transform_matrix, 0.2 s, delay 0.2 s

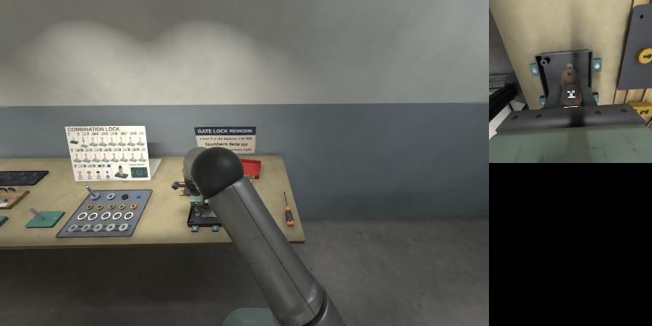R 508 348 56, 0 -1 -100, 100 4 0, 35. Camera 17 151 750, 76 1 -65, 1 -100 0
matrix: -0.041 0.999 -0.003 0.508 0.999 0.041 -0.006 0.348 -0.006 -0.003 -1.000 0.056; gripper: 0.035

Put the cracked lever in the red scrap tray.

matrix: -0.004 1.000 0.030 0.571 1.000 0.004 0.010 0.302 0.010 0.030 -1.000 0.089; gripper: 0.000
